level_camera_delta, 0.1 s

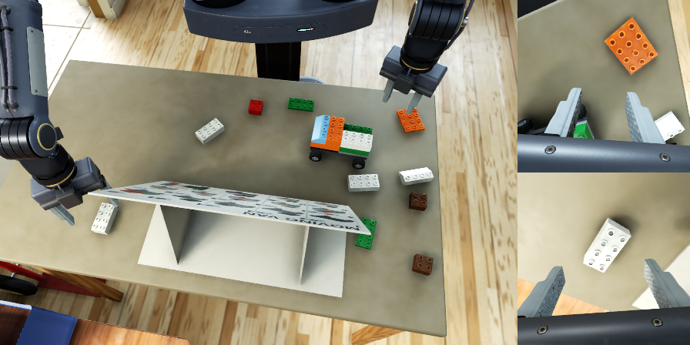R -381 705 294, 7 99 -15, 91 0 41, 84. L 272 679 524, 0 100 0, 81 0 -58, 46. Base. Camera 773, -5 88 47, 100 5 0

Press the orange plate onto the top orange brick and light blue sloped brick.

R502493501508530502500 L523511505500464500500 B500500500
